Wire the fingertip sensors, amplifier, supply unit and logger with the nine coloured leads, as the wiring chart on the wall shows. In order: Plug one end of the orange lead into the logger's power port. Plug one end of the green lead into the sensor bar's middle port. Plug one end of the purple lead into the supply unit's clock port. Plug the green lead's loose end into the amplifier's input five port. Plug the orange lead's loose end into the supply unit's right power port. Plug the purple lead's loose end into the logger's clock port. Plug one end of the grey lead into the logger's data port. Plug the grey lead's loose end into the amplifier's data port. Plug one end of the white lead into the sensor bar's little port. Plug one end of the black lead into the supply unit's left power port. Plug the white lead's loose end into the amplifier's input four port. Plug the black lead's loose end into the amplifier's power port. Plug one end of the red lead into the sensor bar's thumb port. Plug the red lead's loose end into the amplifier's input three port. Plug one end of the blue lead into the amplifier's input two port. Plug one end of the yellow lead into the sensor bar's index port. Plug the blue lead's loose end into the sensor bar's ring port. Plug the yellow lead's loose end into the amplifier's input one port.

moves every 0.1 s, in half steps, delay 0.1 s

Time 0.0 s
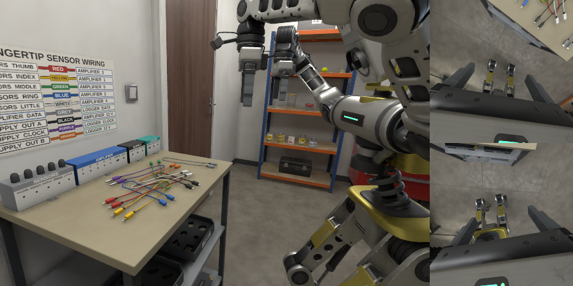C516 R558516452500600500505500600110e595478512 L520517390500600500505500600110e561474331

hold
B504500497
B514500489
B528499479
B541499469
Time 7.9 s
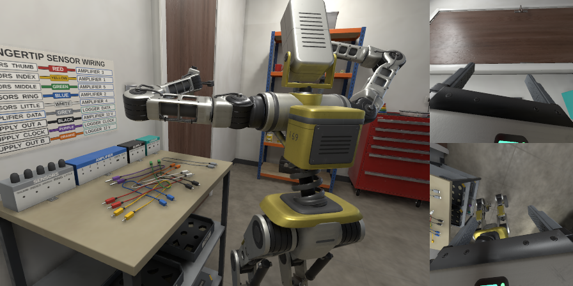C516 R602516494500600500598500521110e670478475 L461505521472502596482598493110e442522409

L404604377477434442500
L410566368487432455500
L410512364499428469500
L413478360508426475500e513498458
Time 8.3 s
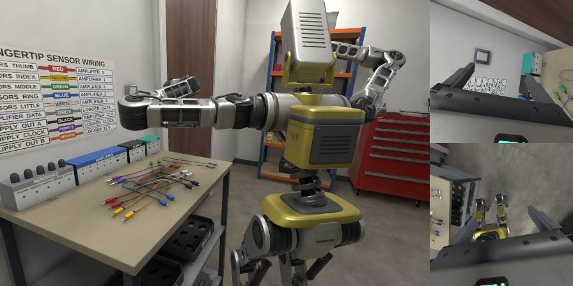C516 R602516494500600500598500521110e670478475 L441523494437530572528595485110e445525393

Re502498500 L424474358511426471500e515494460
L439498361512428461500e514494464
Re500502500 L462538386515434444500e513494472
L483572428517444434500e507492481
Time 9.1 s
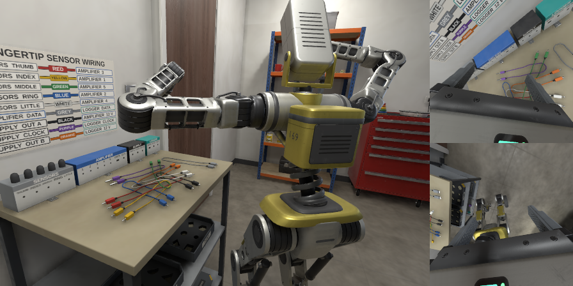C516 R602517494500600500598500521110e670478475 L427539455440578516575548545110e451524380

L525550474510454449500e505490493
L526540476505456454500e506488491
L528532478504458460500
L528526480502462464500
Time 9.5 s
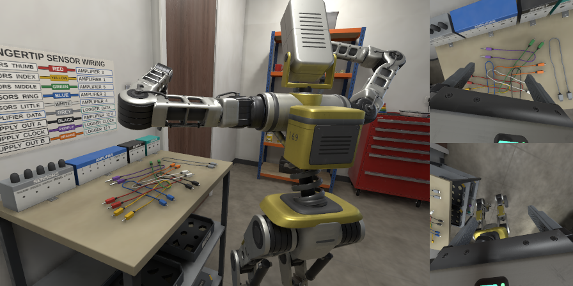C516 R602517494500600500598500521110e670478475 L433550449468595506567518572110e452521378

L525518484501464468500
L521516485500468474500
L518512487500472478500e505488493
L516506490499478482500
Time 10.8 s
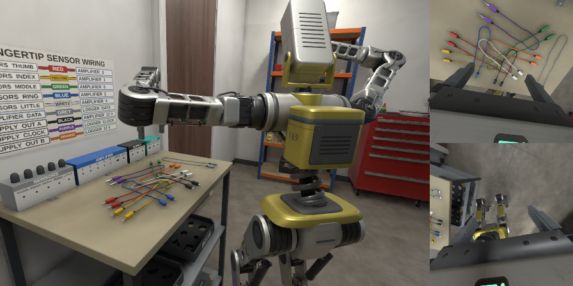C516 R602516494500600500598500521110e670478475 L440554444500600500536500593110e453519376

L493512517500504502500
L487524530502510502500
L483534544503520507500
L477542555507528509474
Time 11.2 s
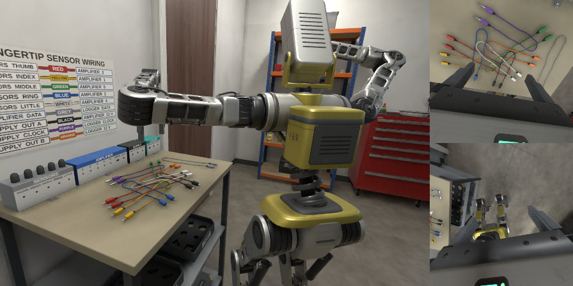C516 R602516494500600500598500521110e670478475 L439557448499600500539500592110e452519378

L473548565508536513500
L470552570510544516460
L470556576514552516472
L469558578516556515462
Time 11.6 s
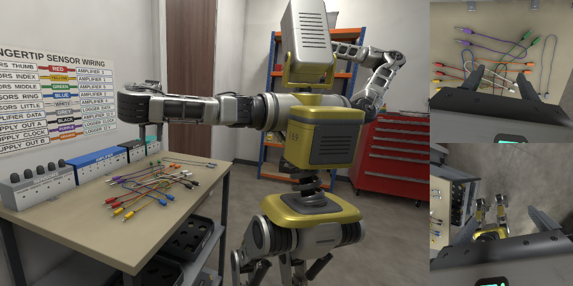C516 R602516494500600500598500521110e670478475 L434567461491599507561500579068e448520386

L470556576516552513500
L475556569517546511500
L481556556515538508500
L485554540511528506500
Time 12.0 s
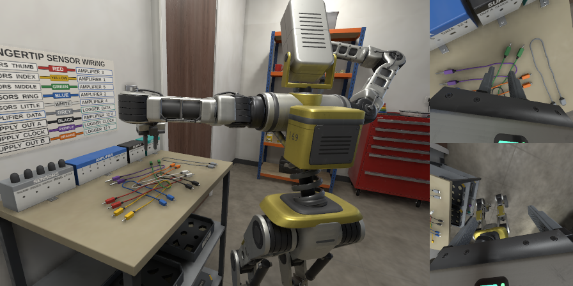C516 R602516494500600500598500521110e670478475 L428579477488597521586500551030e445522394

L490546527508516503500
L494532515504508503500
L497516506
L500504502
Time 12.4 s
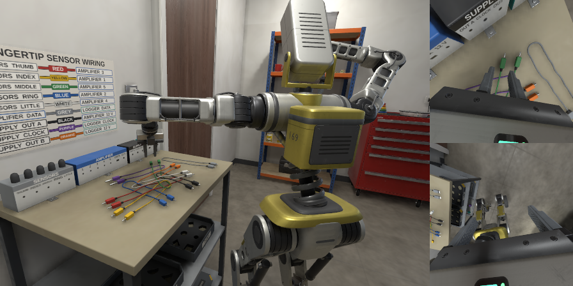C516 R602516494500600500598500521110e670478475 L425589483489595528593500538030e444524398

hold
hold
L499514506500506500496
L496528512500508500495
L495534515500506500500
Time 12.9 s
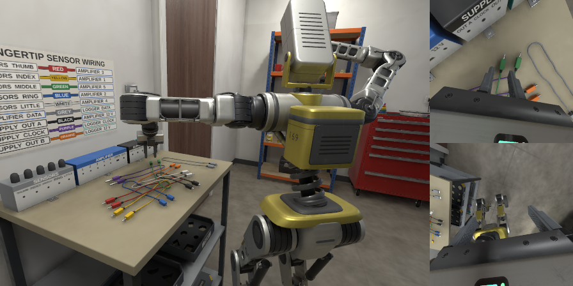C516 R602516494500600500598500521110e670478475 L425591484489595529593500536026e444524398

L498532514
L498526510500502500500
L497520506
L498510502
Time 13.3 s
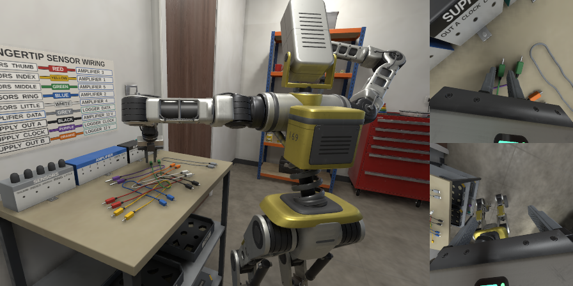C516 R602516494500600500598500521110e670478475 L425597486490595529594500533025e443526402

hold
hold
L500502500
hold
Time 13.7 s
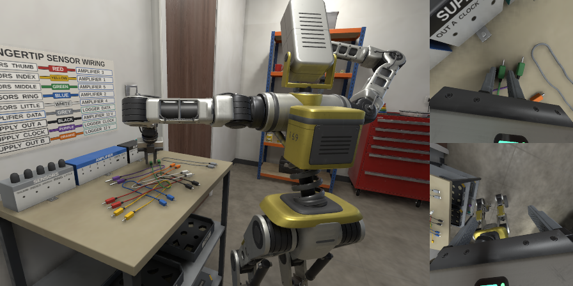C516 R602516494500600500598500521110e670478475 L424599487490595529594500533025e443526403

L500504500
L500504500
L500506500
L500506502
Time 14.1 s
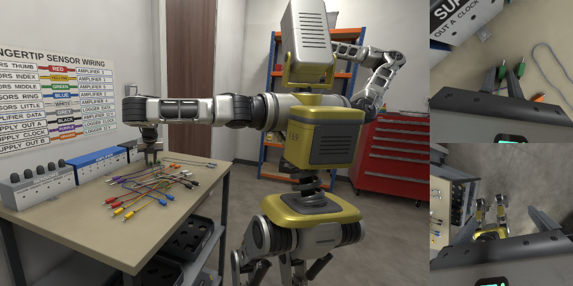C516 R602516494500600500598500521110e670478475 L424600487490595529594500533025e443526403

L500506500
L500504500
L500506498
L500508498
L500510498500500500500
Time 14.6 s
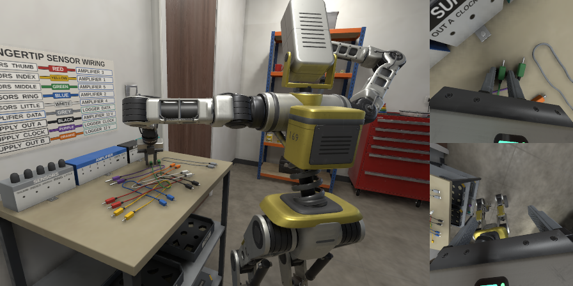C516 R603516494500600500598500521110e670478475 L424600487490595529594500533025e443526403

L500502500
hold
hold
hold
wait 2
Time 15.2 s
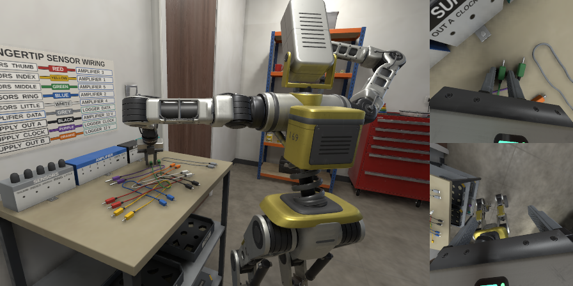C516 R602516494500600500598500521110e670478475 L424600487490595529594500533025e443526403

L500500500
hold
L500498500
hold
L500498500500500500475
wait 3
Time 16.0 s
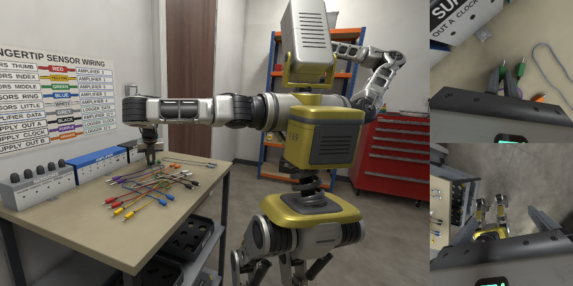C516 R602516494500600500598500521110e670478475 L424600487490595529594500533012e443526403

hold
hold
L500486500
L500472500
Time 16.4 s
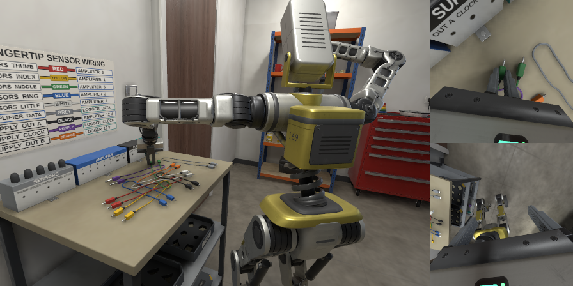C516 R602516494500600500598500521110e670478475 L424600487490595529594500533012e443526403

L502458500500504500500
L510454504500512500500
L531462509500524500500
L550472514500534500500
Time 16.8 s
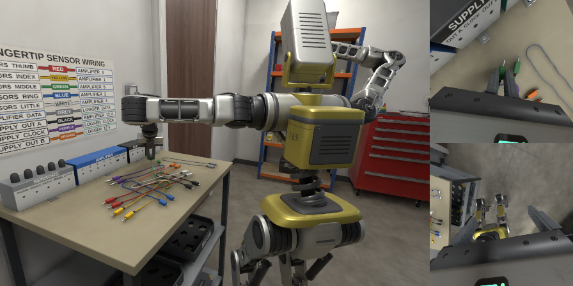C516 R602516494500600500598500521110e670478475 L425592487491595530596500529012e443525401

L568486519500542500500
L574500520500546498500
L564520516500542498500
L547534512500534500500
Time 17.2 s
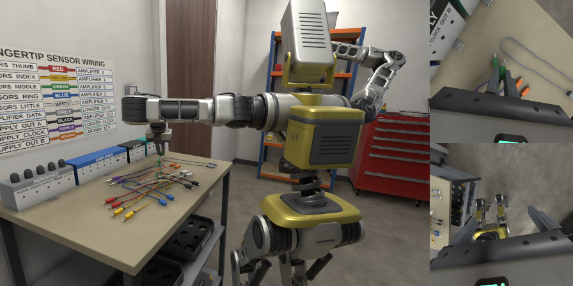C516 R602516494500600500598500521110e670478475 L438589491500595531600500500012e443525403

L525542506500522500500
L508540501500514500500
L500532500
L500524500
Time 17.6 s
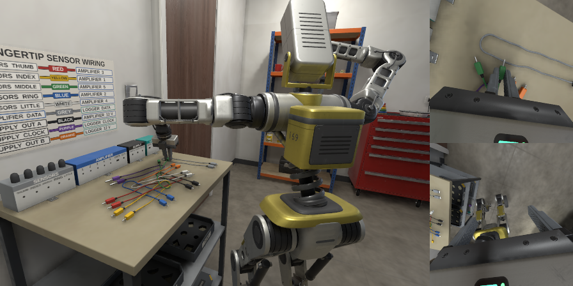C516 R602516494500600500598500521110e670478475 L444597492506595530598500482012e443527405

L500512500
L500504500500500500512
hold
hold
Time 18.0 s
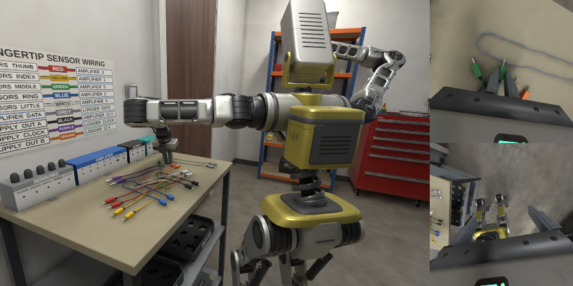C516 R602516494500600500598500521110e670478475 L445600492506595530598500481024e443528406

hold
L500496498500500500504
L499486496
L497474491
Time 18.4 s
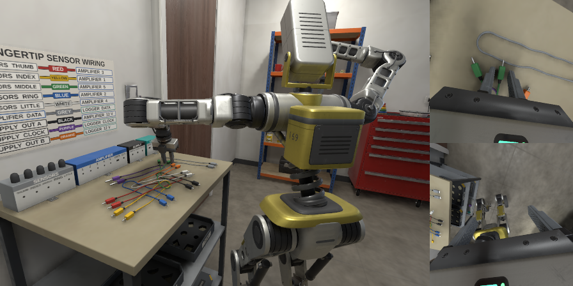C516 R602516494500600500598500521110e670478475 L445600492506595530598500481028e443528406

L498464489
L498458488
L498464489
L499474492500500500503
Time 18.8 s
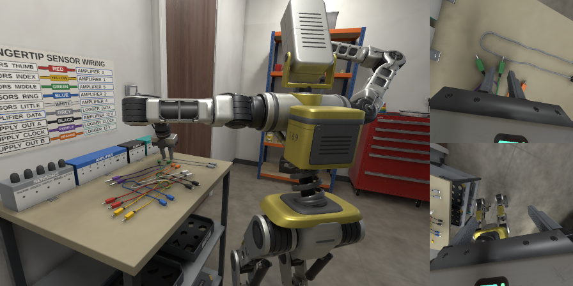C516 R602516494500600500598500521110e670478475 L444593490506595530598500481028e443525403

L499486496
hold
hold
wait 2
L501486494
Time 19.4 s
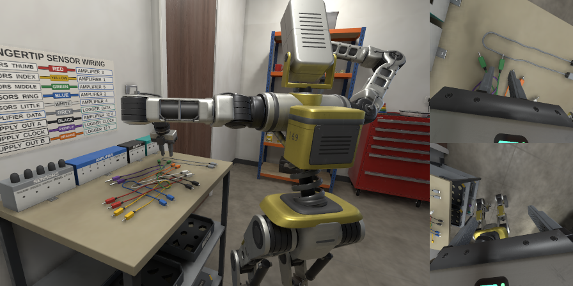C516 R602516494500600500598500521110e670478475 L444589489506595530598500481031e443525401

L502472488500502498500
L508466473502506498500
L519472458502510498500
L525494455504512499500
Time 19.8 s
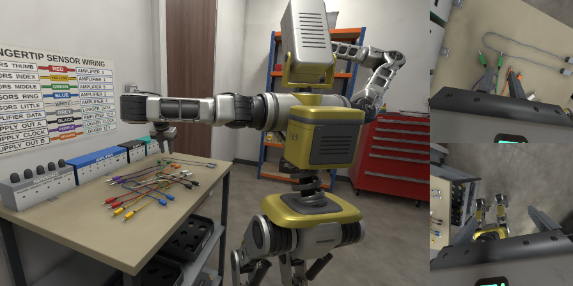C516 R602516494500600500598500521110e670478475 L445584486507595531598500479031e444523397

L528520466504512499500
L523534485
L512532500500504500500
L503520505
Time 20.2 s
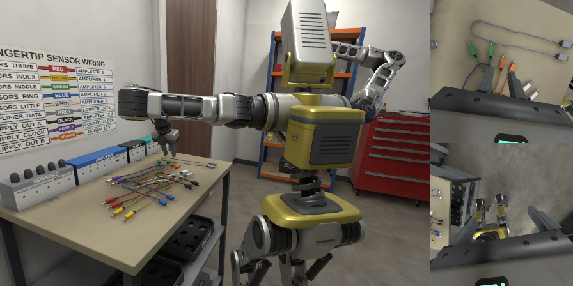C516 R602516494500600500598500521110e670478475 L450587479510594533596500472031e446520391

L500508502
hold
hold
L501514504500500500495
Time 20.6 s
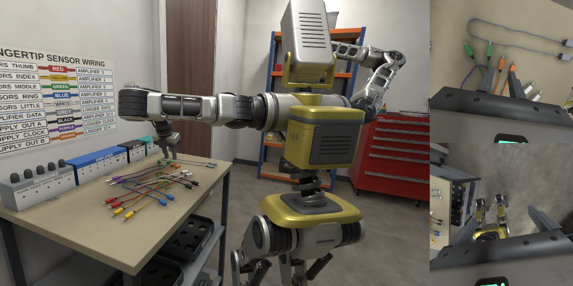C516 R602516494500600500598500521110e670478475 L450589480510594533596500471031e446520392

L500528510500500500491
L502534512
L502530511
L503526509
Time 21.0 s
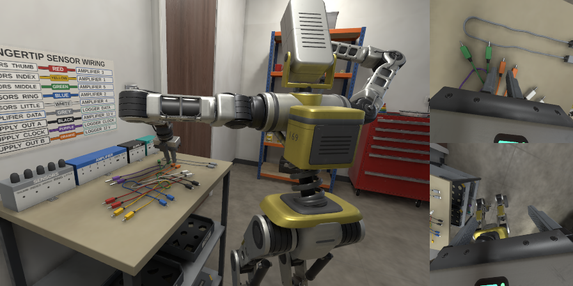C516 R602516494500600500598500521110e670478475 L450594481510594532596500471022e445522394

L503522509
L501518506
L501514504
hold
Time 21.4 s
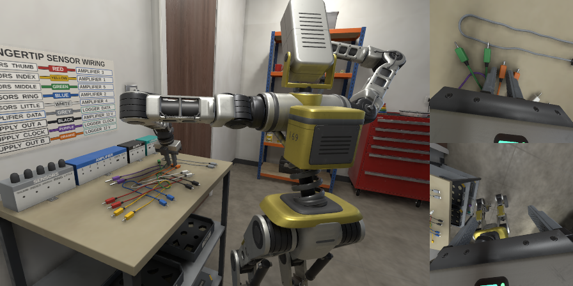C516 R602516494500600500598500521110e670478475 L451599483510594532596500471022e444523397

L500502500500500500478
L500500500
L502500500
hold
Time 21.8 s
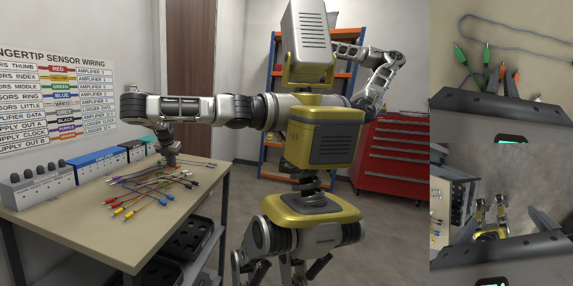C516 R602516494500600500598500521110e670478475 L451600483510594532596500471012e444523398

hold
hold
L500480500
L500458500500498500500
L497442504500490500500
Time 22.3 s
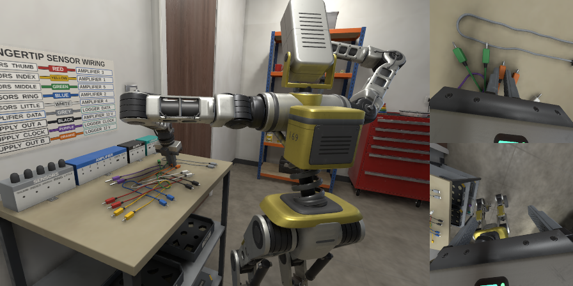C516 R602516494500600500598500521110e670478475 L451598483510594533596500471012e444523397

L494438513500478500500
L489434531500466500500
L486434548500456500500
L479442568500444500500
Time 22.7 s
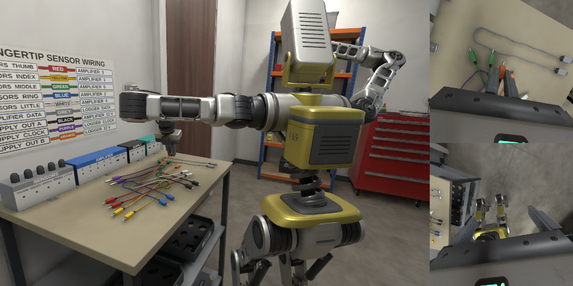C516 R602516494500600500598500521110e670478475 L450585486505594534599500486012e444522397

L474454583500434500500
L473468591500430500500e491524606
L475478593500428500500e500514611
L477488594500428502500e511512619
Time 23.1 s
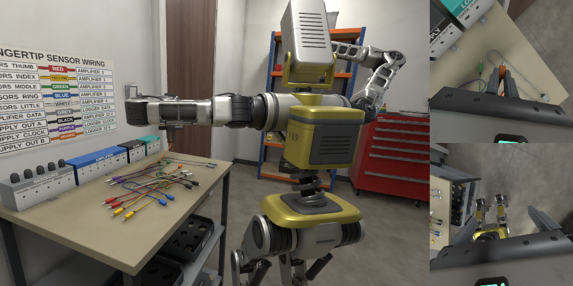C516 R602516494500600500598500521110e670478475 L445575503490594532595499531012e442528414

L479502594500428502500
L481516592500430502500
L482530584500436502500
L481548566502448502500
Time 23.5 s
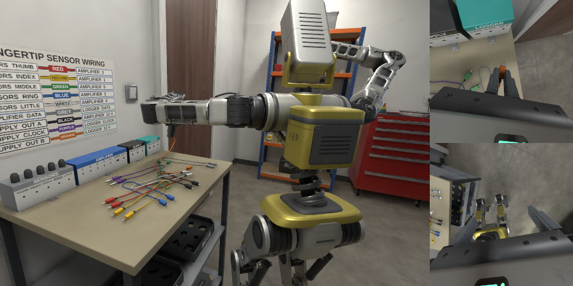C516 R602516494500600500598500521110e670478475 L441575523475594522566500575012e447530439

L477560543502458500500
L470560525502470500500
L465552517500482500500
L466538511500492502500
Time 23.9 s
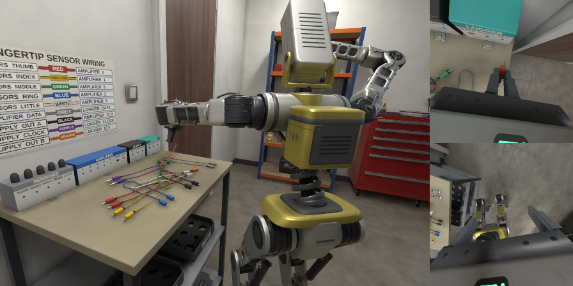C516 R602516494500600500598500521110e670478475 L436585533469594513539500592012e454535454

L470524509
L481510507
hold
L500500500
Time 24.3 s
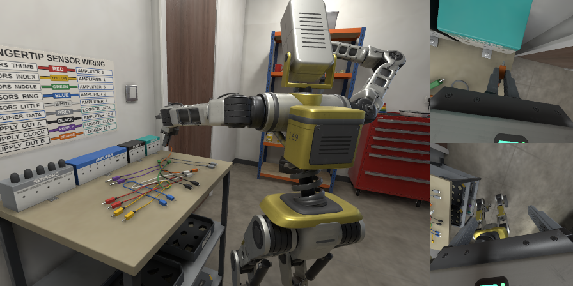C516 R602516494500600500598500521110e670478475 L430591535468594512535500593012e457537458

hold
hold
L496500499502500500500
L490500498502500502500
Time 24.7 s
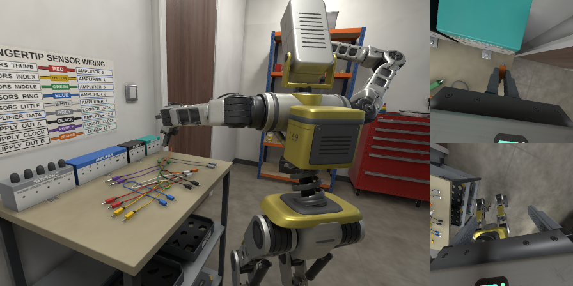C516 R602516494500600500598500521110e670478475 L430591535468594512536500593012e457537457

L486500498501500504500
L486500500501500506500
L488500500503500507500
L488500498
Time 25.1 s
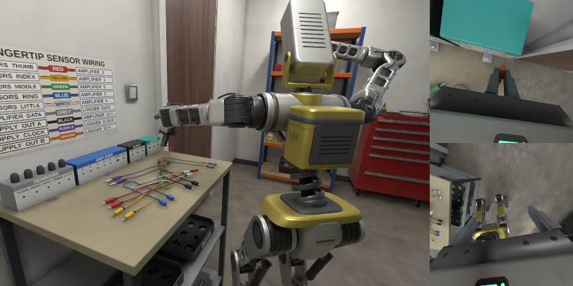C516 R602516494500600500598500521110e670478475 L427591535465593513536500593012e457537457

L488502498502498502500
L488500502
L489500504
L489498504
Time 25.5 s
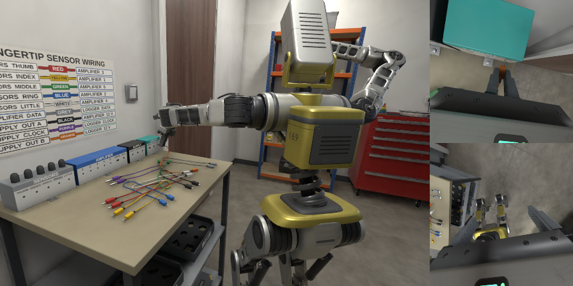C516 R602516494500600500598500521110e670478475 L425591535463592514535500594012e456537456

L487500504
L485500504500500502500
L483500503
L481500505
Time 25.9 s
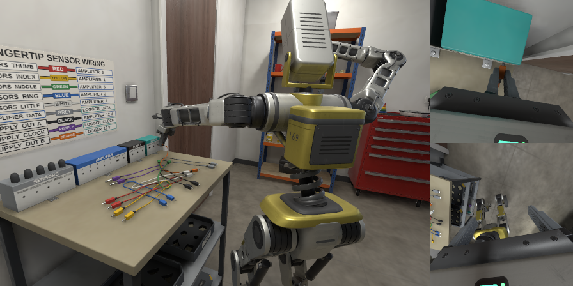C516 R603516494500600500598500521110e670478475 L424591536464592514535500594012e458537458

L479500507
L477500506
L481500505
hold
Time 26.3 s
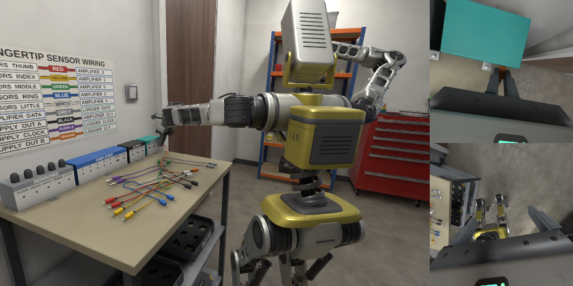C516 R603516494500600500598500521110e670478475 L422591536465593513536501593012e459537459

hold
L489500502
L498500500503500505510
L498500498
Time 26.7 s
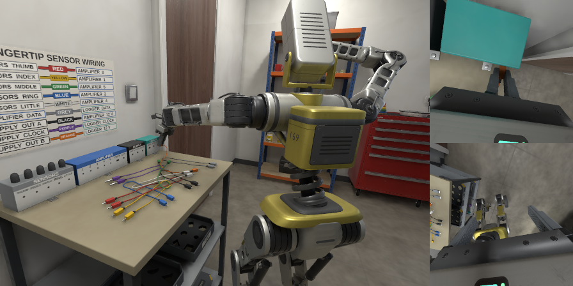C516 R603516494500600500598500521110e670478475 L422591536464593513535501593012e459537459

L500502498
hold
L502498500
L507482497
